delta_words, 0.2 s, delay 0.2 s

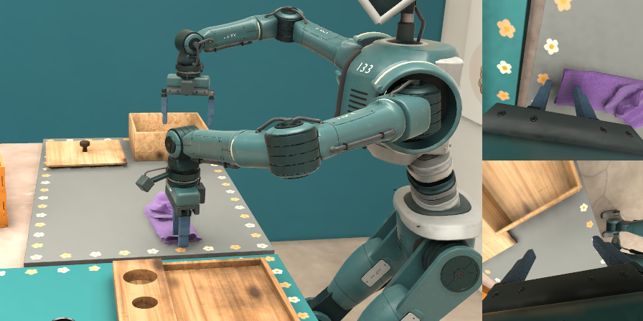R -124 478 1882, 0 100 -1, 100 0 -2, 110. L -101 600 1383, -2 100 7, -30 -8 95, 41. Base. Camera 1412, 1 30 95, 100 -4 0

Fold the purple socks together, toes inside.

R right 0 L down 4 tipaway 0 B500500500
